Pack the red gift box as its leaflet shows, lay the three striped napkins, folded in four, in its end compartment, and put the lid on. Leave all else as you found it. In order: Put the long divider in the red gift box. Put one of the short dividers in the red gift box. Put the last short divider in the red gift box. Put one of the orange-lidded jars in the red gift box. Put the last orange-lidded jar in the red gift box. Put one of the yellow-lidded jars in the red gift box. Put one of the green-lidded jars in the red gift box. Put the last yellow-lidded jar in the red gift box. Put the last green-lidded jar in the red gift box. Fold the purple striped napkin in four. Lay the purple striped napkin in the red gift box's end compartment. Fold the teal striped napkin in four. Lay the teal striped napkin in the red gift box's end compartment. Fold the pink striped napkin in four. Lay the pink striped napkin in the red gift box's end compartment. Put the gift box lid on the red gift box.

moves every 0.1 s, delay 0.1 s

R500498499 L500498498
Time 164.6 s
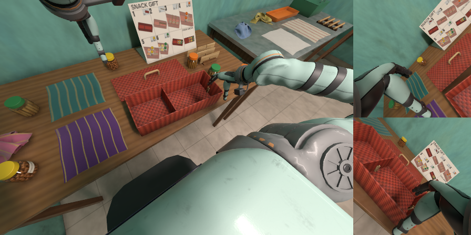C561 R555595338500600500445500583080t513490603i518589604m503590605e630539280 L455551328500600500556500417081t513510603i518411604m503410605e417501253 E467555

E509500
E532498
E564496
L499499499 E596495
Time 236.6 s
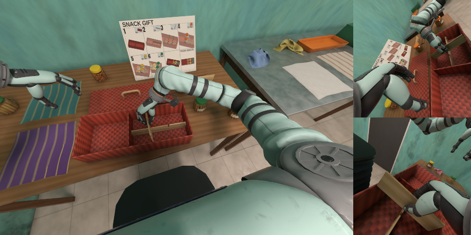C559 R479611308503596471405494469000t514533605i518546606m504545605e570584317 L423574308500600500439500421056t513495604i518426605m503427605e375558232 E483552

Rt503511496i500501500
Rt502512495m500493496
Rt501512495i500501500
hold
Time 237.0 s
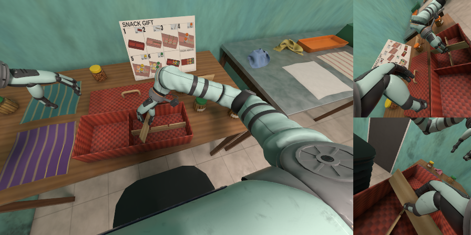C559 R479611308503596471405494469000t516536603i518550607m503543603e569584317 L423574308500600500439500421056t513495604i518426605m503427605e375558232 E483552

hold
hold
R502499499501500501500
R502500499502500503500
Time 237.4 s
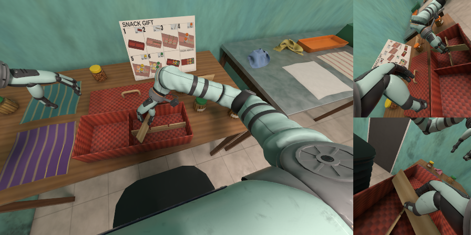C559 R479611308503596472405494469000t517538603i518552608m503543603e570584317 L423574308500600500439500421056t513495604i518426605m503427605e375558232 E483552

R502500500503499504500
R502500500503499503500
R501500500503499503500
R501500500503499504500
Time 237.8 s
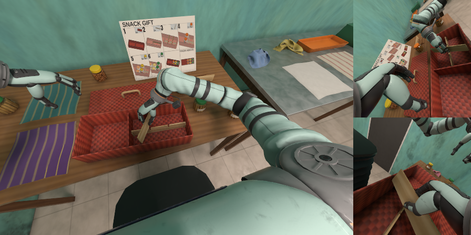C559 R479611309499597476406490467000t517538603i518552608m503543603e571585316 L423574308500600500439500421056t513495604i518426606m503427605e375558232 E483552

R502500499503499504500
R502501499503499504500
R501502499503499504500
R501504499503499504500
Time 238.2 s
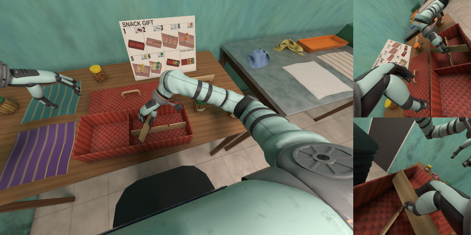C559 R479612309493598480407486465000t517538603i518552608m503543603e573588315 L423574308500600500439500421056t513495604i518426605m503427605e375558232 E483552

R501505499503499504500
R502505499503499504500
R502504499503500503500
R501503499502500502500
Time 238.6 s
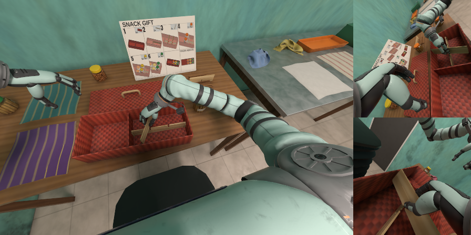C559 R479615309487598484409482463000t517538603i518552608m503543603e575591312 L423574308500600500439500421056t513495604i518426606m503427605e375558232 E483552

R501501499
hold
hold
R501499500500498500500
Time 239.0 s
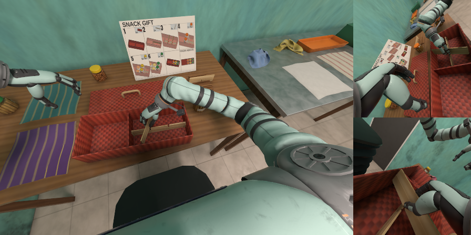C559 R479616309486598486409482463000t517538603i518552608m503543603e575592311 L423574308500600500439500421056t513495604i518426606m503427605e375558232 E483552

R501499500500496500500
R500499499500495500500
R500499499500494501500
R501499500500494500500
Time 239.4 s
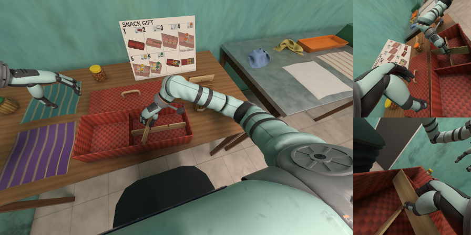C559 R479616309487598485411482457000t517538603i518552608m503543603e574592311 L423574308500600500439500421056t513495604i518426606m503427605e375558232 E483552

R501499500500494500500
R500499499500493500500
R500499499500493500500
R500499499500494500500
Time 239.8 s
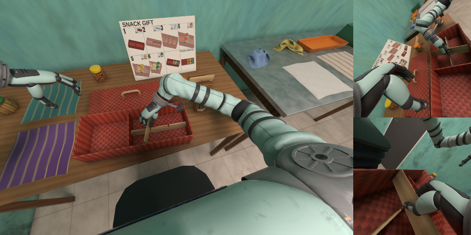C559 R479616309489598483416481448000t517538603i518552608m503543603e572591313 L423574308500600500439500421056t513495604i518426606m503427605e375558232 E483552

R501499500500494500500
R501499500500494500500
R501499500500494500500
R501499499500494500500
